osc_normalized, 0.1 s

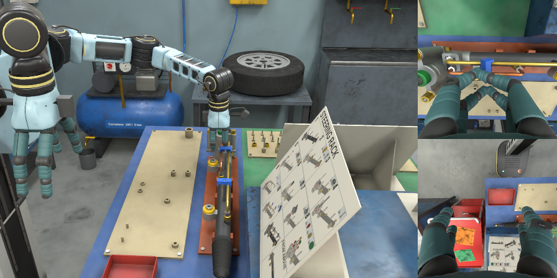R 304 -361 412, 0 0 -100, 0 100 0, 112, tips 19 -66 131, 19 66 131, -19 66 131, -19 -66 131. L 560 191 145, 3 1 -100, 1 -100 0, 0, tips 19 -9 121, 19 -15 133, -19 -5 130, -19 4 130. Base. Camera 593 -894 757, -5 88 -47, 100 6 0

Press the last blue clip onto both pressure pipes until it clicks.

[0.006, 0.000, -0.002, 0.000, 0.000, 0.000, -1.00, 0.000, 0.000, 0.000, 0.000, 0.000, 0.000, 0.000, 0.000, 0.000, 0.000, 0.000, 0.000, 0.005, 0.001, 0.040, 0.000, 0.000, 0.000, 1.00, 0.000, 0.012, 0.010, 0.000, -0.023, 0.019, 0.000, -0.022, 0.019, 0.000, 0.022, 0.019, 0.000, 0.000, 0.000]
